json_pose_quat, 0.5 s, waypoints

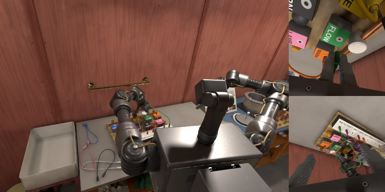R 530 -256 317, 24 46 -85, -89 46 0, 90. L 734 53 116, 27 -44 -86, 85 53 0, 11. Camera -329 333 922, 84 -19 -51, -18 -98 7
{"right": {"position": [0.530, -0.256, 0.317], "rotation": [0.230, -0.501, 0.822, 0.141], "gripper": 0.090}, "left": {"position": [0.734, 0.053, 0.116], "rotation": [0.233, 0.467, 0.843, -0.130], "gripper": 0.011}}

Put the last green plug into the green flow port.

{"right": {"position": [0.525, -0.263, 0.313], "rotation": [0.231, -0.501, 0.822, 0.142]}, "left": {"position": [0.734, 0.055, 0.106], "rotation": [0.234, 0.467, 0.843, -0.130], "gripper": 0.000}}
